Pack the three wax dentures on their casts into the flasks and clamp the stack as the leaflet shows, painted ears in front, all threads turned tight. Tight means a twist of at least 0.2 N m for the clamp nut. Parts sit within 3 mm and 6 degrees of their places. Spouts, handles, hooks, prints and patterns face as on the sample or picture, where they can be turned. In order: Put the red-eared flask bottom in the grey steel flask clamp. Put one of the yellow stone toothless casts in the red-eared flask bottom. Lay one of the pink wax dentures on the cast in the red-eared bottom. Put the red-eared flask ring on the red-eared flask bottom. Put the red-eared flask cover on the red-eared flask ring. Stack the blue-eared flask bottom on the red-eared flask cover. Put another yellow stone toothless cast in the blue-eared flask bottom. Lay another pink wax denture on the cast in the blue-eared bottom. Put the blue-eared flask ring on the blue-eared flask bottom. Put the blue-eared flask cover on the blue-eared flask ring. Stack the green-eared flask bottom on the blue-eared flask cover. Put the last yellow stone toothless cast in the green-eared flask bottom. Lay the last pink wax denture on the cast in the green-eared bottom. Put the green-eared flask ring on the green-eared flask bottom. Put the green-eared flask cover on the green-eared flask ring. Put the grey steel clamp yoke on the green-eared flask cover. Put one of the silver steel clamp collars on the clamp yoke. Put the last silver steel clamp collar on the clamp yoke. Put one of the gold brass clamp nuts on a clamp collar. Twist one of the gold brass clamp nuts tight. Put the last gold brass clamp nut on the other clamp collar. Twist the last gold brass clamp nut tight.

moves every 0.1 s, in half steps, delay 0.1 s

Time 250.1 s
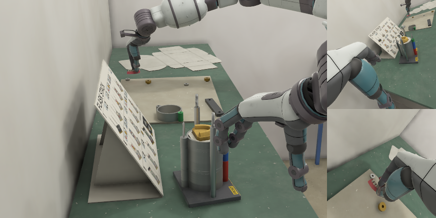C521 R466633733499600503468497595000t521545653i525570655m509555582e587551702 L541590420497597523568519429119t522514652i530370654m506370654e669547378

R520448420500496500500t502506499e525474514
R525456403500496500500t502507498i501494497m500501499e523478512
R528466397500494498500t502508498i501492497m500501498e519482510
R528472395500492498500t502509497i501491497e515486505
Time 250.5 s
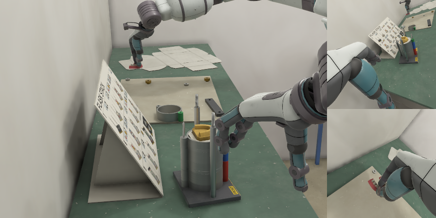C521 R471623716499600504465496594000t522545653i525570655m509555581e593546705 L542590420497597523568519429119t522514652i530370654m506370654e669547378

R528476395498490498500t502510497m500500498e510486503
R528476393498488498500t502511497i502489497e506486501
R528476393498488498500i502489496e502490500
R528474393500488498500e498486496
